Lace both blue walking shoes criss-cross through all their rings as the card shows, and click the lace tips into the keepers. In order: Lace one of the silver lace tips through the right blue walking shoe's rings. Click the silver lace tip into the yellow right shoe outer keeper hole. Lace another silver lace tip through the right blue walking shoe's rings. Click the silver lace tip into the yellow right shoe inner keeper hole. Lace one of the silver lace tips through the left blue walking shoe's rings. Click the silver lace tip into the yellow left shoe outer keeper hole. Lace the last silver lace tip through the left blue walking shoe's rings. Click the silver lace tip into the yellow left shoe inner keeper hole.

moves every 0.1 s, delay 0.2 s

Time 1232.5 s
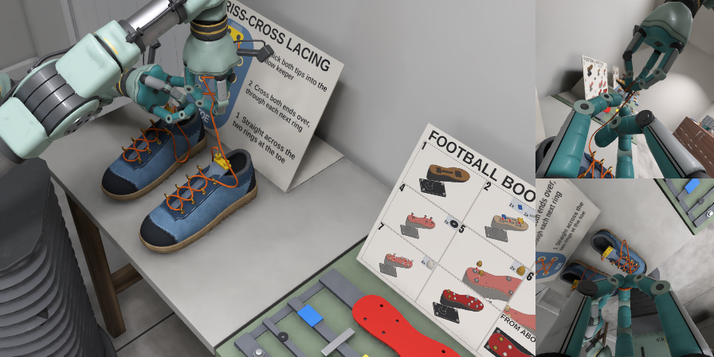C544 R472672477500600500440500420000t500491647i507504646m493503645e419638437 L460679491579481441457415470021t500472603i512494646m488493647e382735568

hold
hold
Lt500500501
Lt500500502
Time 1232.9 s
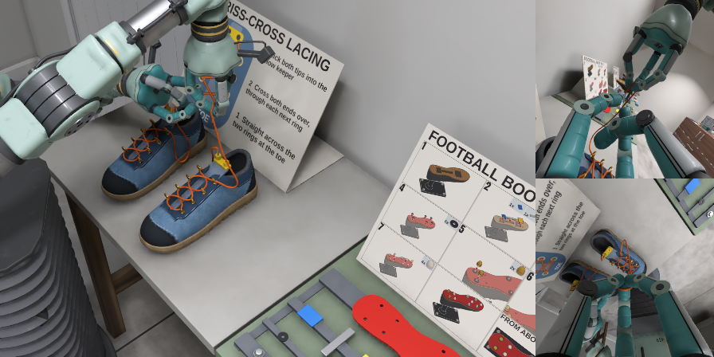C544 R472672477500600500440500420000t500491647i507504646m493503645e419638437 L460679492579481441457415470021t500472601i512494646m488493647e382735568

hold
hold
hold
Lt500500498
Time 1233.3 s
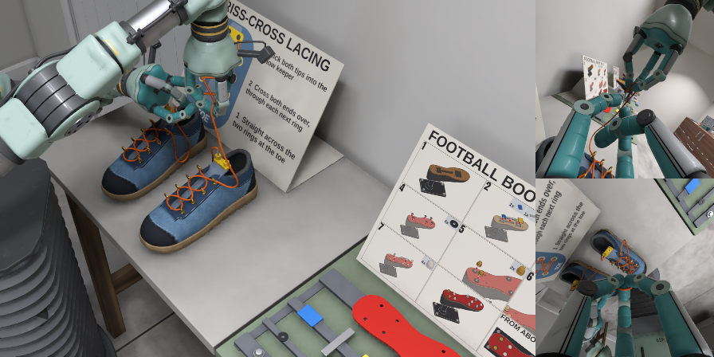C544 R472672477500600500440500420000t500491647i507504646m493503645e419638437 L460679492579481441457415470022t500472602i512494646m488493647e382735568

hold
hold
Le499493506
Le498486512
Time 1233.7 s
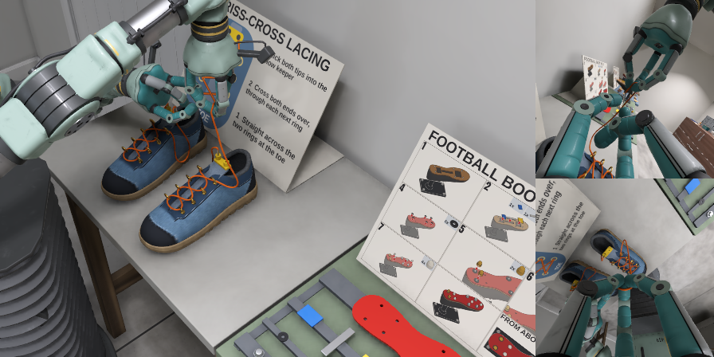C544 R472672477500600500440500420000t500491647i507504646m493503645e419638437 L460679492579481441457415470022t500472601i512494646m488493647e382735568

Lt500500501e497478518
Lt500500502e497477518
hold
hold
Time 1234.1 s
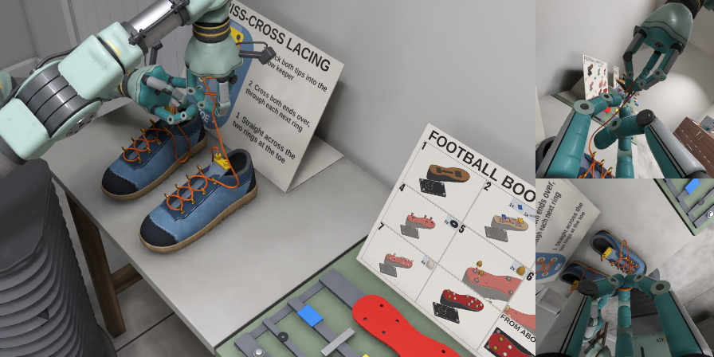C544 R473672477500600500440500420000t500491647i507504646m493503645e419637437 L460679491579481441457415470022t500472601i512494646m488493647e382732571

hold
Lt500500498
hold
hold
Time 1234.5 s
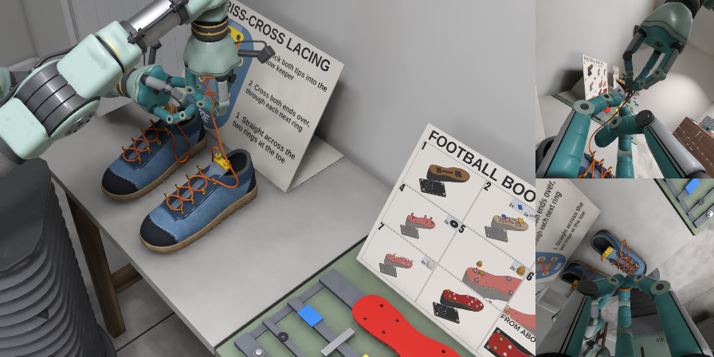C544 R472672477500600500440500420000t500491647i507504646m493503645e419637437 L460679491579481441457415470021t500472603i512494646m488493647e381728574

hold
hold
L498499497500501500500t500500501
L496499493501503500500t500500502
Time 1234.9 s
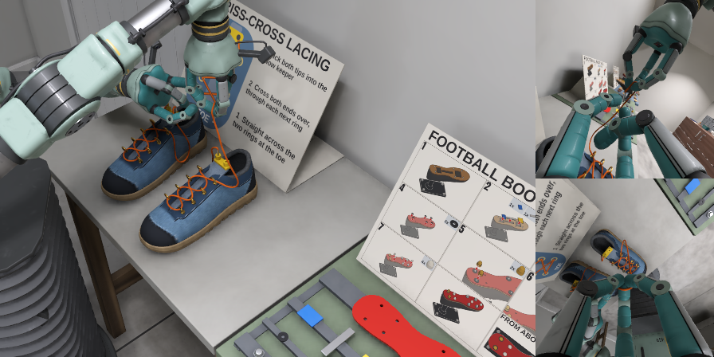C544 R472672477500600500440500420000t500491647i507504646m493503645e419637437 L460679491579481441457415470022t500472600i512494646m488493647e381728574

L494500488501505500500
L490500483501508501500
L487501478501511501500
L483501474501514502500t500500498
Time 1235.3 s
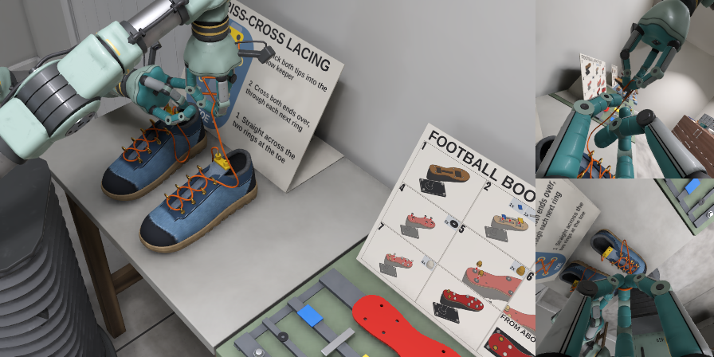C544 R472672477500600500440500420000t500491647i507504646m493503645e419637437 L459679490578482440457415471022t500472602i512494646m488493647e381727575

L480502471501516502500
L476502469500518502500
L473501469499519503500
L471500470497520504500
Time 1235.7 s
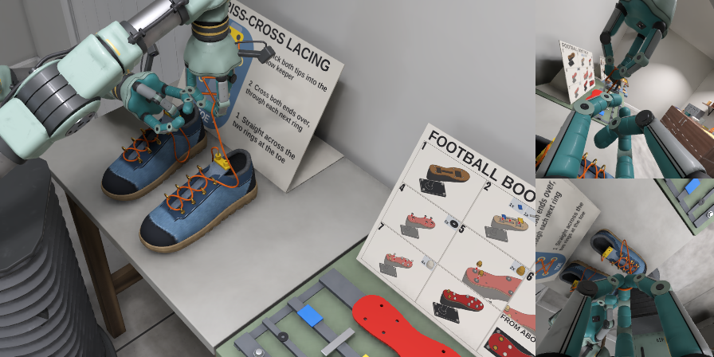C544 R472672477500600500440500420000t500491647i507504646m493503645e419637437 L454680482568484429455414476022t500472601i512494646m488493647e383724576

L470498472496520505500t500500501
L470496475494520506500t500500502
L471494479493519506500
L474491483491517507500e505475507
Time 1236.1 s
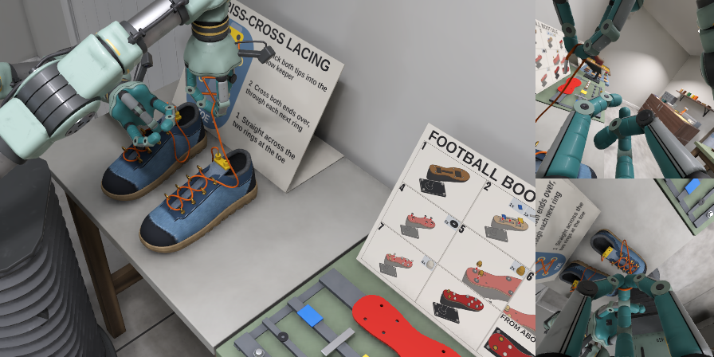C544 R472672477500600500440500420000t500491647i507504646m493503645e419637437 L445681472551484416454412489022t500472601i512494646m488493647e385719577

L478490487490515509500e504475507
L483488492488512510500t500500498e503475507
L489487496487509512500e504473508
L495487500487505513500e503473508
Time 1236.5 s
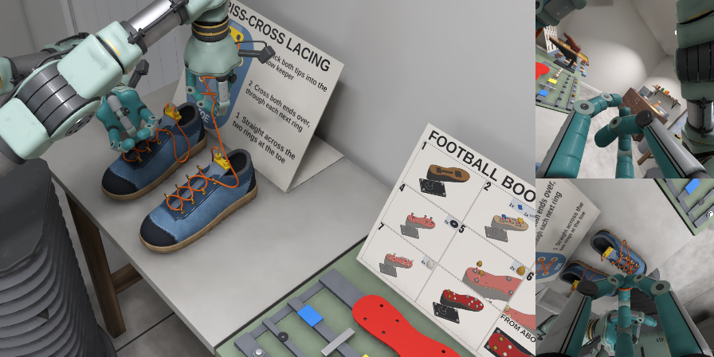C544 R472672477500600500440500420000t500491647i507504646m493503645e419637437 L436678466535479409461408506021t500472603i512494646m488493647e386712579

Re501503500 L502488504487502514500e501475506
L509489508487498514500e501475505
R497500498 L515492511487494514500t500500501e500480505
L521495515488491514500t500500502e499481505
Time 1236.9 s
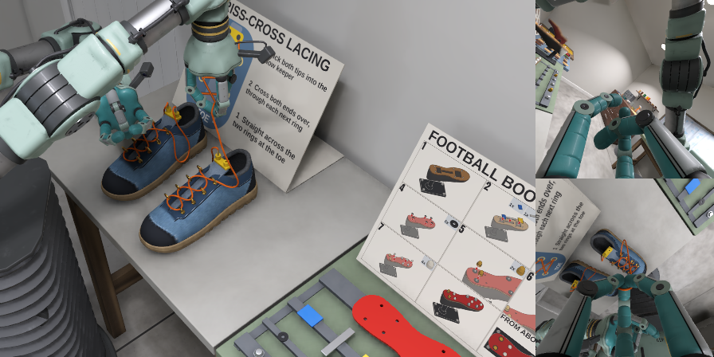C544 R472672477500600500440500420000t500491647i507504646m493503645e419637436 L434674467531470410475406523022t500472600i512494646m488493647e386704582

L525499519490489514500e497484505
L527502521492488514500e497484504
L527505523493487514500e496485504
L527508523494486513500t500500498e497484504
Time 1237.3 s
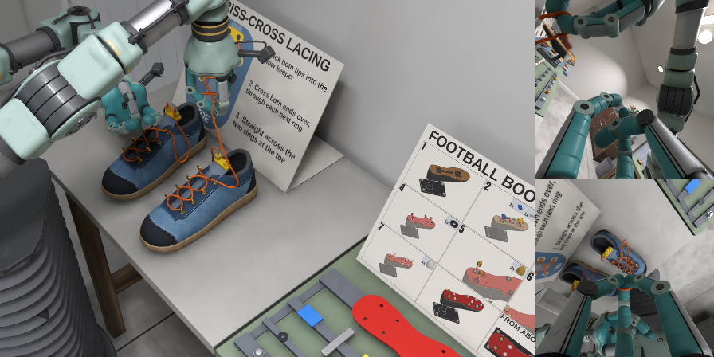C544 R472672477500600500440500420000t500491647i507504646m493503645e419637437 L441673472543464417488407534022t500472602i512494646m488493647e386697584

L525510524496485512500
L523511523497486511500
L519511521498487510500
L516510518499489508500e497493503
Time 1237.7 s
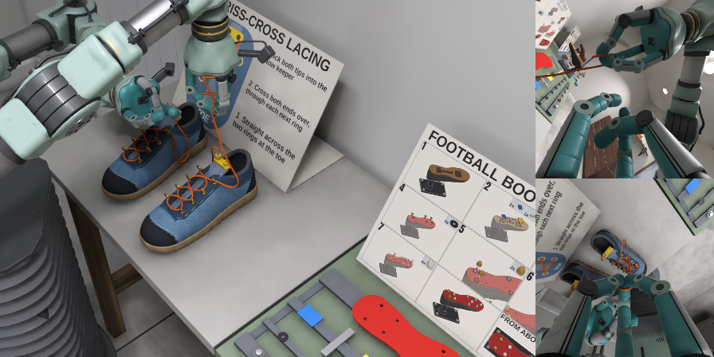C544 R472672477500600500440500420000t500491647i507504646m493503645e419637437 L451675480561466428496408540022t500472601i512494646m488493647e384691585

L512509515500491506500t500500501e498492502
L509507511500493505500t500500502
L506504507500495503500
hold
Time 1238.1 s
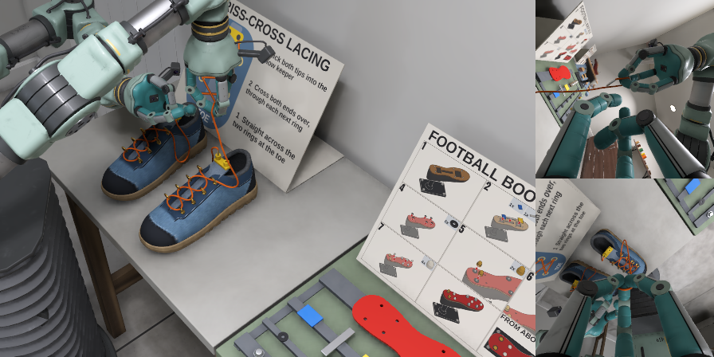C544 R472672477500600500440500420000t500491647i507504646m493503645e419637437 L457679487572471436500409541022t500472600i512494646m488493647e383689586

hold
Lt500500498
hold
hold
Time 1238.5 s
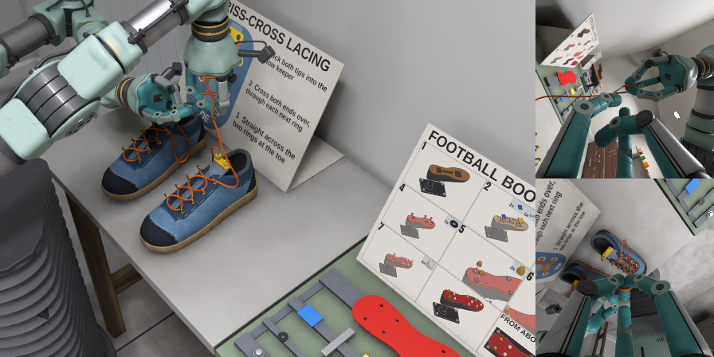C544 R472672477500600500440500420000t500491647i507504646m493503645e419638437 L459681490576474441501409541022t500472601i512494646m488493647e383688586

hold
L501499497
L504500495t500500501
L509501492500500499500t500500502
L512502489500500498500
L514502487
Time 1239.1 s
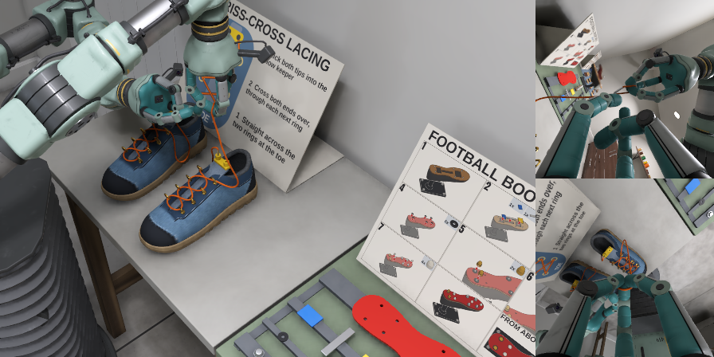C544 R472672477500600500440500420000t500491647i507504646m493503645e419638437 L460681489576474441501409541022t500471601i512494646m488493647e383688586

L514502486499500498500
L512500488t500500498
L510499490t500501498
L508498492500499499500
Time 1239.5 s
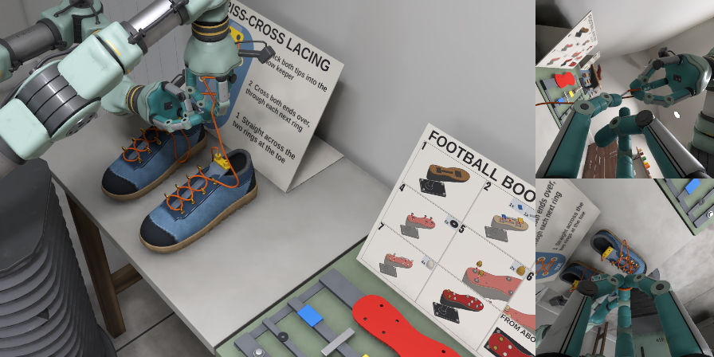C544 R472672477500600500440500420000t500491647i507504646m493503645e419638437 L465682485575472441499409542022t500472602i512494646m488493647e388690583

L506498494
L504497495
L502497496t500499501
L501497497
